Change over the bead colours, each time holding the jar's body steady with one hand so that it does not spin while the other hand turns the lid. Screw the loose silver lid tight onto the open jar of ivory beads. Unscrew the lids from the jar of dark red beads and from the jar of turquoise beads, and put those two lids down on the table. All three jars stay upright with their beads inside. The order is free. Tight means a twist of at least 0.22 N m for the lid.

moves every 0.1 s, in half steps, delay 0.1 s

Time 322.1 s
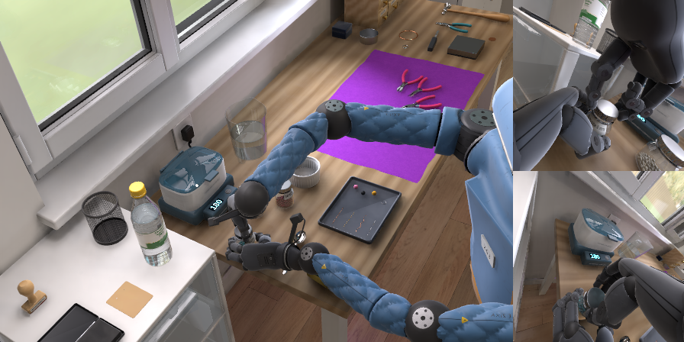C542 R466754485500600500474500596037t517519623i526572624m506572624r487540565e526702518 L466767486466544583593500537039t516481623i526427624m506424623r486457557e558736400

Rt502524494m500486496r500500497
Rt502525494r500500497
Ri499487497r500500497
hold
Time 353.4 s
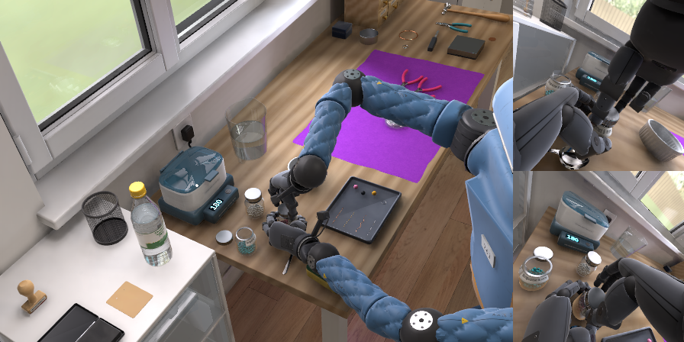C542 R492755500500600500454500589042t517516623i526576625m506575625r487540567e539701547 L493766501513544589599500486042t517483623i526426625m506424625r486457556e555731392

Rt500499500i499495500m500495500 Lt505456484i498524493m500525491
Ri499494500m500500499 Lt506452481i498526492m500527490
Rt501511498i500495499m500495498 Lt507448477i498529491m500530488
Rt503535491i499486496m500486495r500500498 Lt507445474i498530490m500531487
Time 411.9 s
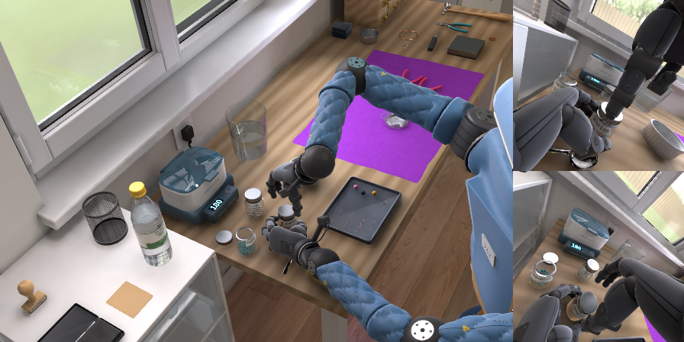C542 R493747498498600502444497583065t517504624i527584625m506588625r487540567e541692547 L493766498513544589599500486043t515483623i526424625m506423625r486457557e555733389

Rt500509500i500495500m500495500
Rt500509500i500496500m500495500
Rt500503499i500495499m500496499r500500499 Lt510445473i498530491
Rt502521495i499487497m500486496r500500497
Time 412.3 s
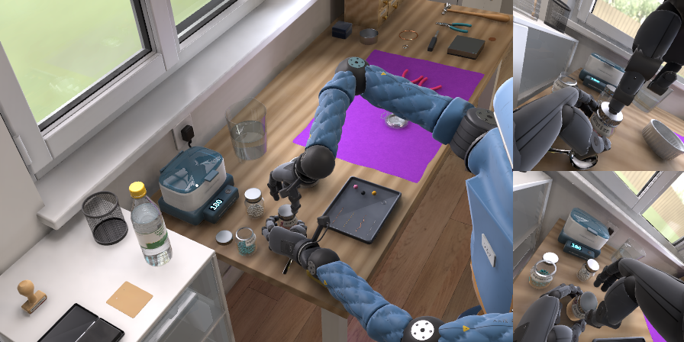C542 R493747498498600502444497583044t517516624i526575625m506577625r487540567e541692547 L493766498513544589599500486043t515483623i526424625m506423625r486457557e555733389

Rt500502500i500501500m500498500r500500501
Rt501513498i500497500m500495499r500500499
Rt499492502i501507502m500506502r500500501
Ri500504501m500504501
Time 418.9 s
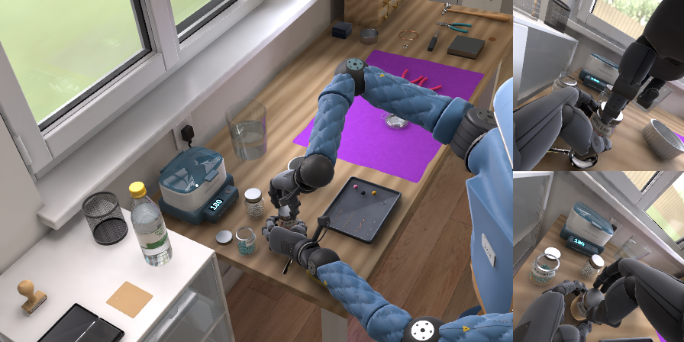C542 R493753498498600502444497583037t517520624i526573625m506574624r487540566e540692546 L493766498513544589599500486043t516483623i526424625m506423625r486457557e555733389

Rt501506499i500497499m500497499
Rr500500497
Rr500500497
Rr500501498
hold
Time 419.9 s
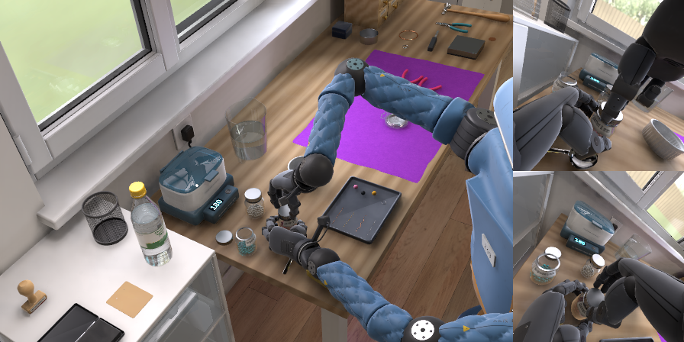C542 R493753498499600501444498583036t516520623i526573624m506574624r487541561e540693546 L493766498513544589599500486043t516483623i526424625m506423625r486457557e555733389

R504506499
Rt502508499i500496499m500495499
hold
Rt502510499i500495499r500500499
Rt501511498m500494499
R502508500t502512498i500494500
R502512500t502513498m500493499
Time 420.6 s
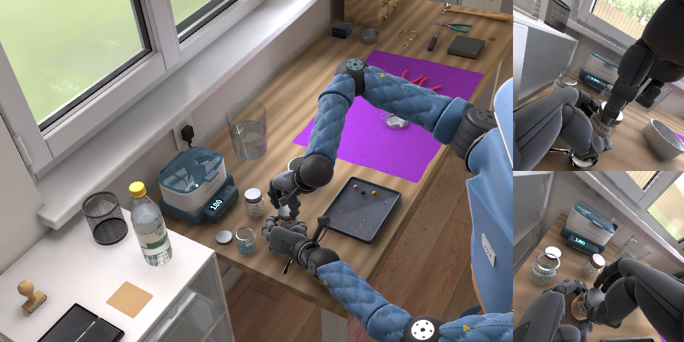C542 R493754498499600501444498583036t516520623i526573624m506574624r487541560e540693547 L493766498513544589599500486044t516483623i526424625m506423625r486457557e555733389

R502514500t502514498i499493499
R504514499t502516497m500492498
Ri499493498
Rt502518496i499493498m500491498
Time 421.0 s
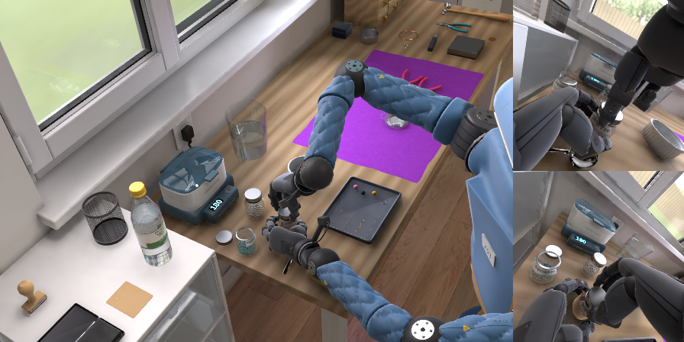C542 R493756498499600501444498583036t516520623i526572624m506573624r487541560e540694546 L493766498513544589599500486044t516483623i526424625m506423625r486457557e555733389

hold
Rt502519496i499491499m500490498
Rt502515497i499493499m500492498
R504500499t501505500i500498500m500497500
R504498499t500499500i500501500m500501500
R504496499t500499500i500501500m500501500
R504496499498500500500t500498500i500502500m500502500
R504496499495500505500t500498500i500502500m500502500
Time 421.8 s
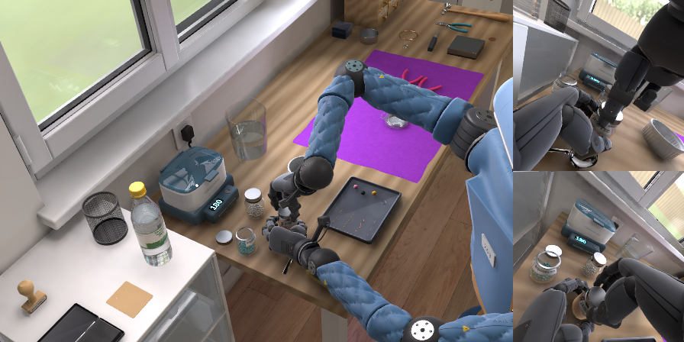C542 R493755498499600501444498583039t516519623i526574624m506575625r487541560e540694547 L493766498513544589599500486044t516483623i526424625m506423625r486457557e555733389

R504496501492500510500t500497500i500503500m500503500
R504496501492500510500
R504496499492500510500t500498500r500500502
Ri500501500r500499504
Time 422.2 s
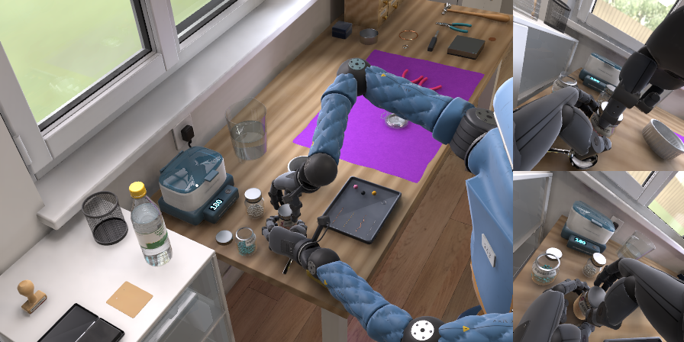C542 R493755499493600496444500583045t516516623i526577625m506578625r487541560e543695550 L493766498513544589599500486044t516483623i526424625m506423625r486457557e555733389

R502496500i500501500r500499505
Ri500501500
Ri500501500r500500503
Rt502507500i499493500m500493500r501495504
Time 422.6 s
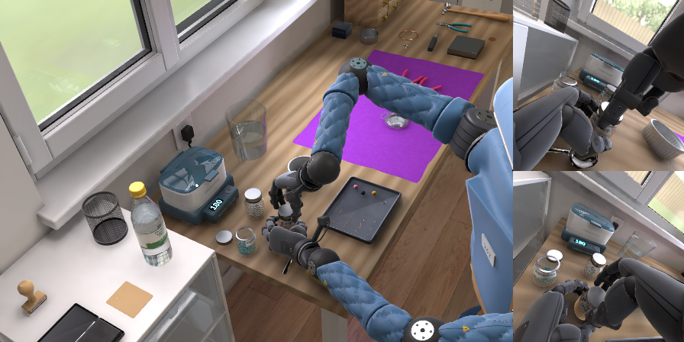C542 R493755499491599494444500583046t516515623i526578624m506579625r487540565e543695551 L493766498513544589599500486044t516483623i526424625m506423625r486457557e555733389

Rt504522500i499489501m500487502r500500509
Rt505529498i498477494m500478492r500504513
Rt506534494i498477493m500478491r500505513
Rt507542489i498479494m500479492r500502510
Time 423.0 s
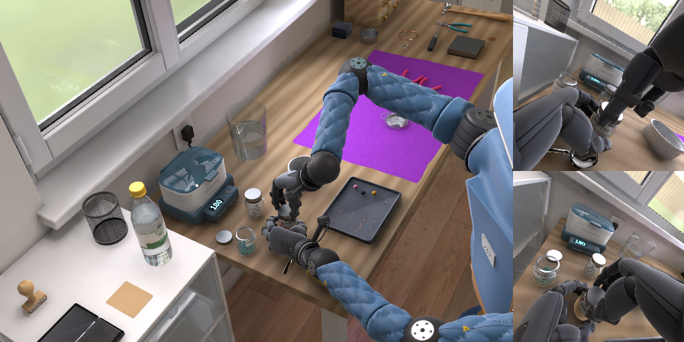C542 R493755499491599494444500583035t518520626i526572625m506572626r487539575e543695551 L493766498513544589599500486044t516483623i526424625m506423625r486457557e555733389

Rt507547486m500483494r500500507
Rt506547486r500499507
Rt506547485r500500507
Ri498479494r500500507
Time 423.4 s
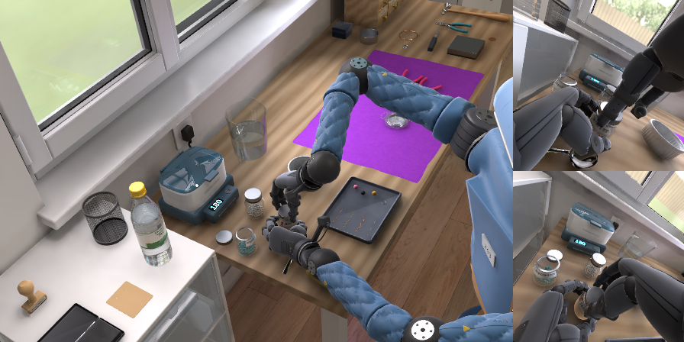C542 R493755499491599494444500583034t520521627i526572625m506571625r487541587e544695551 L493766497513544589599500486043t515483623i526424625m506423625r486457557e555733389

hold
hold
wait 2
R500500500 Lt510445473i498530491m500529488
hold
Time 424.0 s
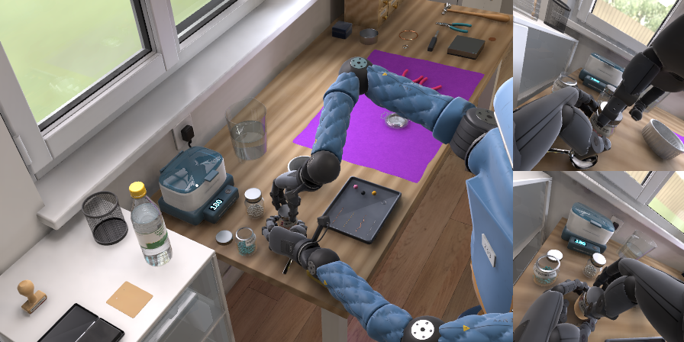C542 R493755499491599494444500583034t520521627i526572625m506571625r487541594e544695551 L493766497513544589599500486043t515483623i526424625m506423625r486457557e554732389

hold
R502502500500496502500
R500502498500490502500
R499500496502486500500
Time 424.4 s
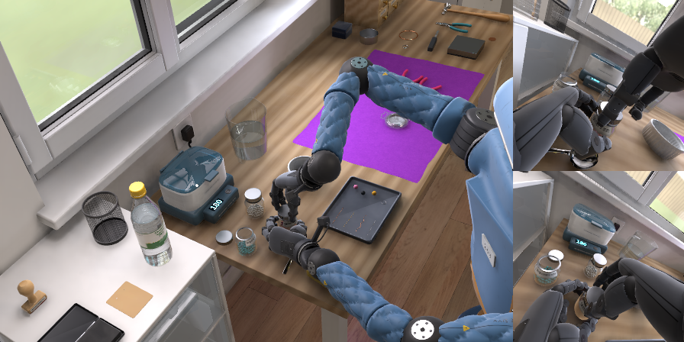C542 R493755499491599493441500581034t520521627i526572625m506571625r487541594e544695551 L493766497513544589599500486043t517483623i526424625m506423625r486457557e554732389

R497500494502484500500
R497502494500484502500e502498502
R499502496500488502500
hold
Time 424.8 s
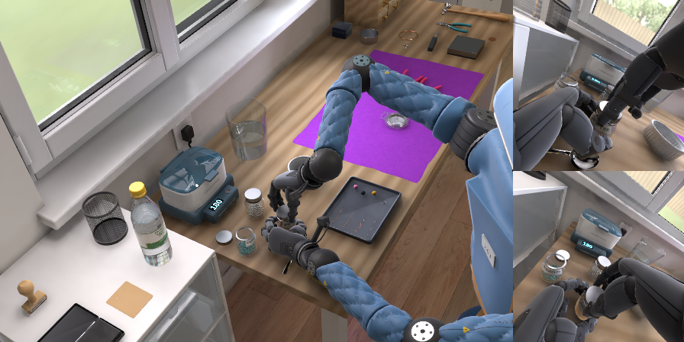C542 R492755498492599493433500574034t523521627i526572625m506571625r487541594e545695553 L492766497512544589599500486043t518483623i526424625m506423625r486457557e554733388

hold
Rr500498505
Rr500501507
Rr500502507
Rr500504508
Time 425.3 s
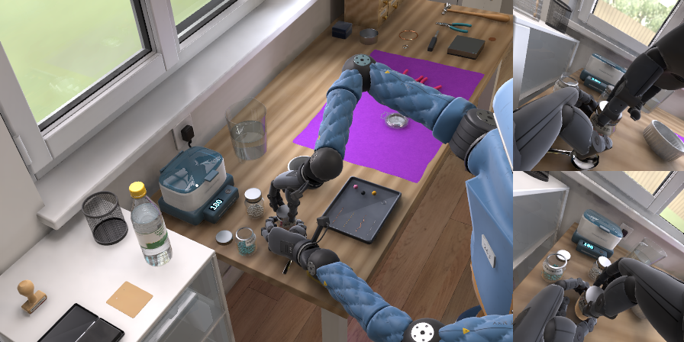C542 R492755498492599493432499573033t523521627i526572625m506571625r488540599e546695553 L492766497512544589599500487043t518483623i526424625m506423625r486457557e554734388

Rr500503507
Rr500503507
Rr500504506 Lt506445473i498530491
hold
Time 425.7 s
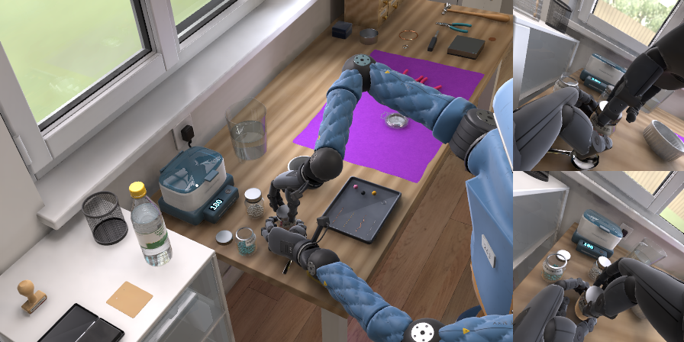C542 R492755498492599493432499573034t523521627i526572625m506571625r487545608e546695553 L492766497512544589599500487043t518483623i526424625m506423625r486457557e554734388

hold
R501502496500510500500
R501502496500518500500
R501502496500522500500
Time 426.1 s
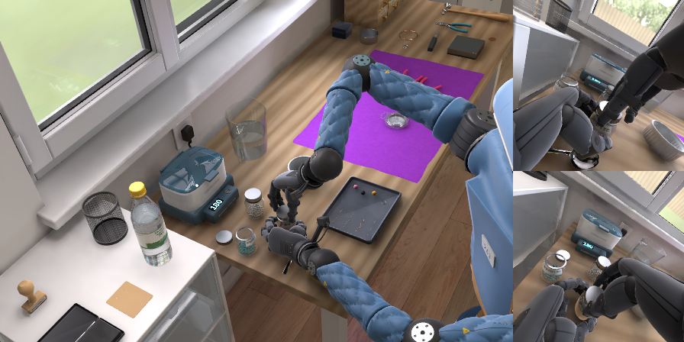C542 R492755498492599493434500576034t522521627i526572625m506571625r487548612e545695553 L492766497512544589599500487043t518483623i526424625m506423625r486457557e554734388

R499502496500522500500 L509498502
hold
hold
R502500498500502502500
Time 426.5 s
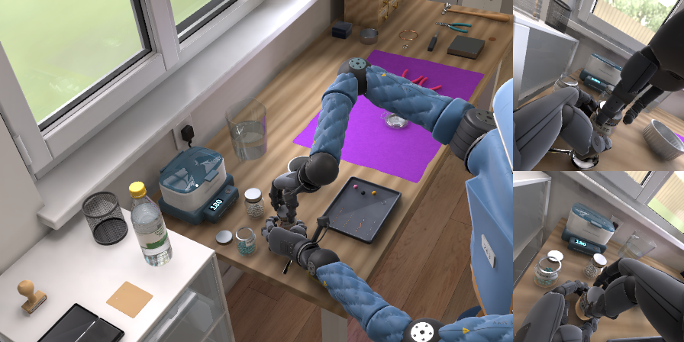C542 R492755498491599494445500583034t520522627i526572625m506572625r487548612e542694550 L492766497513544589599500486043t517483623i526424625m506423625r486457557e554733388

hold
hold
Rr499507506
Rr499509507
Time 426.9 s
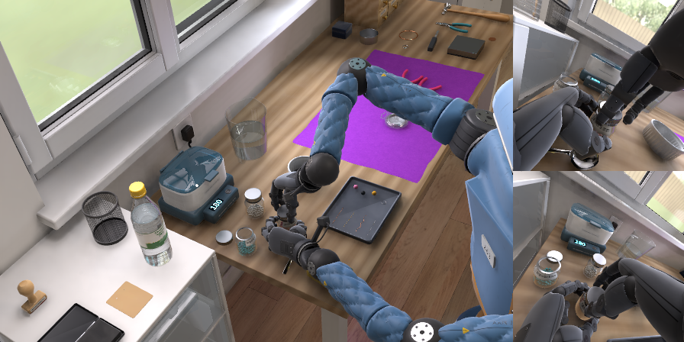C542 R492755498491599495445500584034t520522627i526572625m506572625r487548612e542694550 L492766497513544589599500486043t517483623i526424625m506423625r486457557e554733388

Rr499509506
Rr500506504
Rr500503502
hold
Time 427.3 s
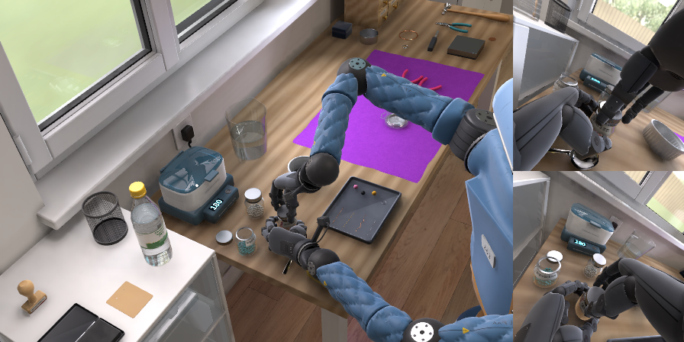C542 R492755498491599495445500584034t520522627i526572625m506572625r486559621e542694550 L492766497513544589599500486043t517483623i526424625m506423625r486457557e554733388

hold
Lt506445473
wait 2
Rt505538487r500496500
Rt504540486
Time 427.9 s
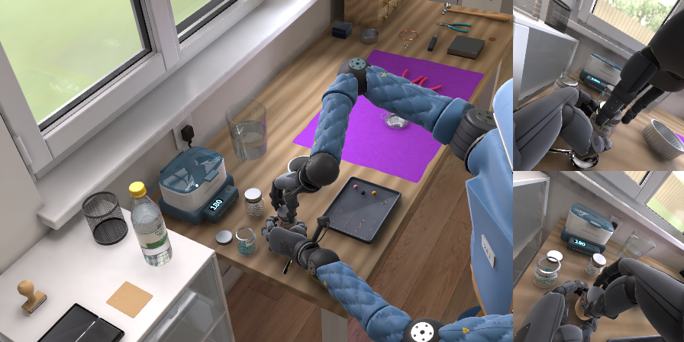C542 R493755498491599495445500584034t520522627i526572625m506572625r486559621e542694550 L492766497513544589599500486043t516483623i526424625m506423625r486457557e554733388

hold
Rt503541486
Rt503541486
Rt503541486
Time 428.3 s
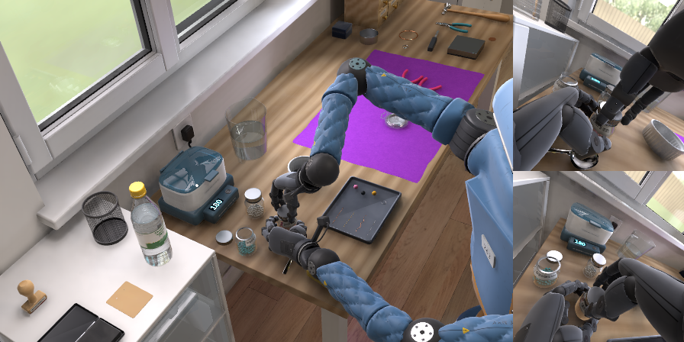C542 R492755498491599495446499584034t519521626i526572625m506572625r487555621e542694549 L492766497513544589599500486043t516483623i526424625m506423625r486457557e554733388

hold
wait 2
R499500496500490500500
R499500496500480500500
R499500496498476500500
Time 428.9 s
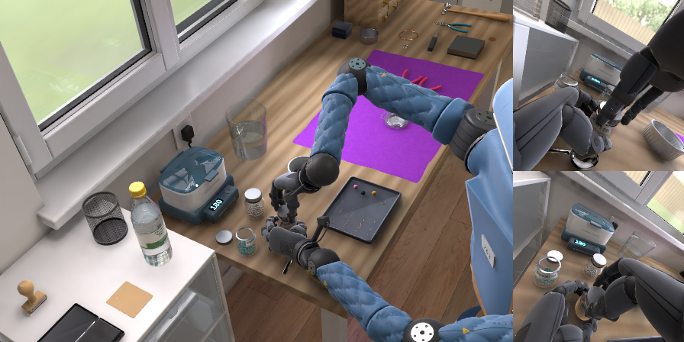C542 R492755498491599495443499582034t519521626i526572625m506572625r487555621e543695550 L492766497512544589599500486043t516483623i526424625m506423625r486457557e554734388

R499498496498476500500
R501498494500476500500
R501500494500476500500
hold
